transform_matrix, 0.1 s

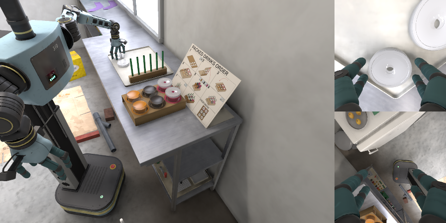R 307 -412 1189, 0 0 -100, -100 -9 0, 84, tips 18 -50 132, 19 50 131, -19 50 131, -19 -50 131. L 106 704 919, 0 0 -100, -23 -97 0, 91, tips 19 54 132, 19 -54 131, -19 -54 131, -19 54 131. Base. Camera 673 -648 1698, -9 71 -70, 99 14 1
right matrix: 0.091 -0.996 -0.003 0.307 -0.996 -0.091 0.004 -0.412 -0.004 0.002 -1.000 1.189; gripper: 0.084; thumb: 0.018 -0.050 0.132; index: 0.019 0.050 0.131; middle: -0.019 0.050 0.131; ring: -0.019 -0.050 0.131
left matrix: 0.972 -0.233 0.000 0.106 -0.233 -0.972 -0.005 0.704 0.001 0.005 -1.000 0.919; gripper: 0.091; thumb: 0.019 0.054 0.132; index: 0.019 -0.054 0.131; middle: -0.019 -0.054 0.131; ring: -0.019 0.054 0.131
base: 0.000 0.000 0.000

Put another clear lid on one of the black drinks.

right matrix: 0.091 -0.996 -0.003 0.307 -0.996 -0.091 0.004 -0.412 -0.004 0.003 -1.000 1.189; middle: -0.019 0.050 0.132
left matrix: 0.972 -0.234 0.000 0.105 -0.234 -0.972 -0.002 0.704 0.001 0.002 -1.000 0.916; gripper: 0.092; thumb: 0.019 0.054 0.131
